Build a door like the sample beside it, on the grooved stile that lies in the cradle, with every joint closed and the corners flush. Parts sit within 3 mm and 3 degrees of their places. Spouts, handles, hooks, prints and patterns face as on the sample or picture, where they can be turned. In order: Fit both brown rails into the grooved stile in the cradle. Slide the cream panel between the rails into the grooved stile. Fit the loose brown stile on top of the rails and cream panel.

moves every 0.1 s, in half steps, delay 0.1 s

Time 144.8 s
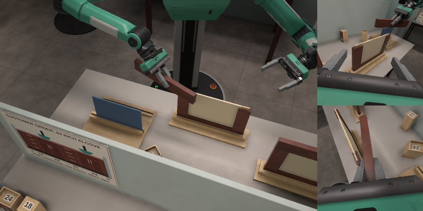C552 R512732454553573456437499422019e404683534 L607730458409525466465500594110e679757557

R600490479500482500500e571490429
R600488479499482498500
R599486480499482498500
R599488480500482500500
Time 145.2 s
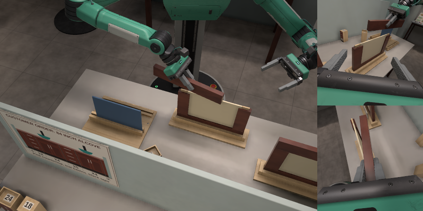C552 R535731450559572464449499414019e419681518 L607730458409525466465500594110e680757557

R594490481500482500500
R587490481499484498500
R567490486499488498500e560508467
R547492492499492498500e549500476
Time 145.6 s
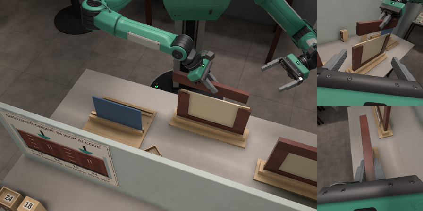C552 R556729445563573472461499408019e437683506 L607730458409525466465500594110e680757557

R522498498e528502487
R504504502e508510495
R495502503500500500500
R494498502
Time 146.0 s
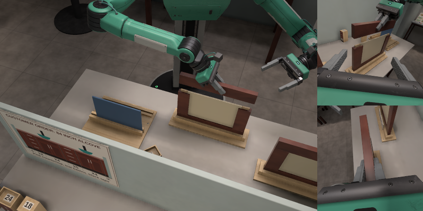C552 R561730444564572474463499407019e443683503 L607730458409525466465500594110e680758557

hold
hold
hold
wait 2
R493498504
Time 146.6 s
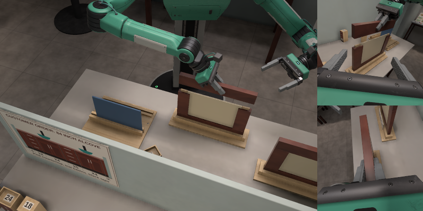C552 R560730444564572474463499407019e443684503 L607730458409525466465500594110e680757557

hold
hold
hold
R499514503
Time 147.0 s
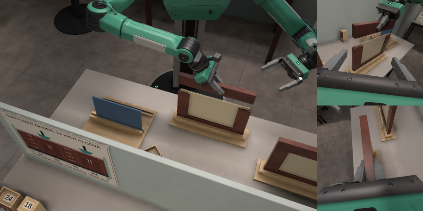C552 R560730444564572474463499407019e442684504 L607730458409525466465500594110e680757557

R500532504499500498500
R500536504498500497500
R499530503
R499520503
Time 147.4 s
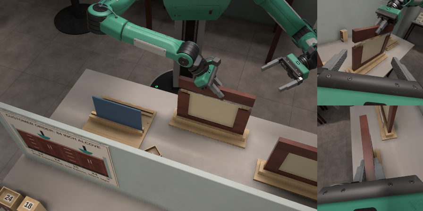C552 R560736444565571473463499407019e442687503 L607730458409525466465500594110e680757557

R499510503
R498504501
R498504501501500502500
hold
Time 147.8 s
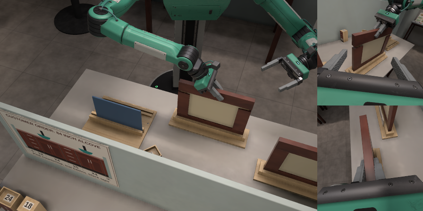C552 R560739444565571473463499407019e442689503 L607730458409525466465500594110e680757557

hold
hold
R495500503
R493502504
R495508503
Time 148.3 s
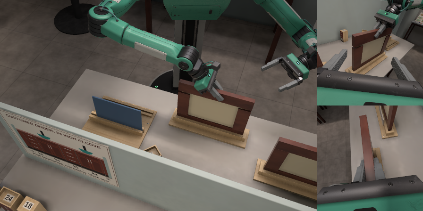C552 R560740444564572474463499407019e443689503 L607730458409525466465500594110e680757557

R498516501
R498520501
R498526501
R500532500
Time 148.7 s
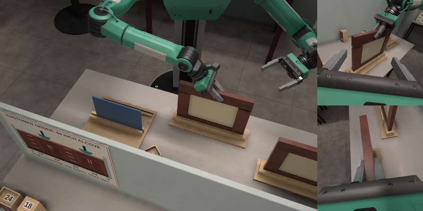C552 R560741444565571473463498407019e442690503 L607730458409525466465501594110e680757557

R499532498504500502500
R499530498
R502532499
hold
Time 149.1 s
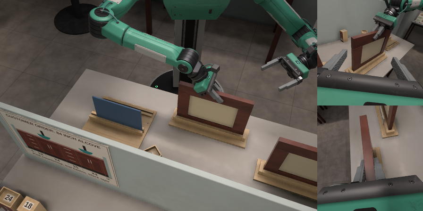C552 R561742444565572474463499407019e443691502 L607730459409525466465501594110e679757557

R502532499
R502530499
hold
R502526499
R501512502
R499500503500500500516
